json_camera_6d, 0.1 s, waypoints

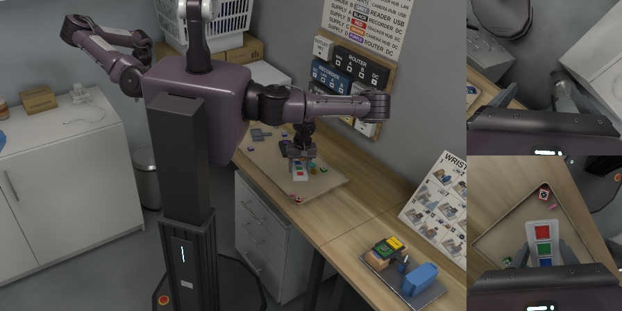R 266 56 1596, 1 78 62, -100 1 0, 57. L -376 -242 1755, 1 79 61, -94 -20 27, 110. Base. Camera 1864, -1 -79 -62
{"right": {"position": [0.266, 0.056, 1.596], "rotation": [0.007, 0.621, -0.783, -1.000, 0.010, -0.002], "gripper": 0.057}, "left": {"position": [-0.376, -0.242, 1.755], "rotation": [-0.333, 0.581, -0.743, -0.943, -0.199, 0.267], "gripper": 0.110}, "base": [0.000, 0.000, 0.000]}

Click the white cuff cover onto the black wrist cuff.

{"right": {"position": [0.316, 0.097, 1.526], "rotation": [-0.238, 0.605, -0.760, -0.971, -0.143, 0.190], "gripper": 0.047}, "left": {"position": [-0.376, -0.243, 1.755], "rotation": [-0.333, 0.582, -0.742, -0.943, -0.200, 0.266], "gripper": 0.110}, "base": [0.000, 0.000, 0.000]}
